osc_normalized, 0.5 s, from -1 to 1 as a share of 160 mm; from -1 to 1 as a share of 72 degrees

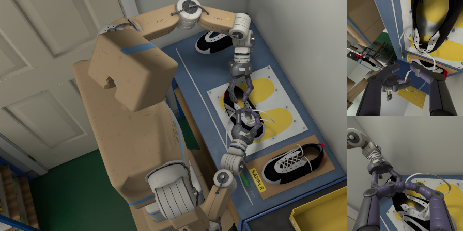R 410 10 190, 69 72 -8, 57 -61 -54, 0, tips 0 -7 130, 0 6 131. L 396 83 158, -34 -67 -66, 90 -2 -44, 21, tips 0 19 146, 0 -18 146. Base. Camera 51 -580 1660, 5 43 -90, 92 -37 -12

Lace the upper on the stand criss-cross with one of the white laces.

[-0.001, 0.002, 0.000, 0.000, 0.000, 0.000, 1.00, 0.000, 0.000, 0.000, 0.000, 0.000, 0.000, -0.181, -0.030, -0.199, -0.016, -0.493, -0.352, 0.67, 0.000, 0.000, 0.000, 0.000, 0.000, 0.000, 0.000, 0.000, 0.000]
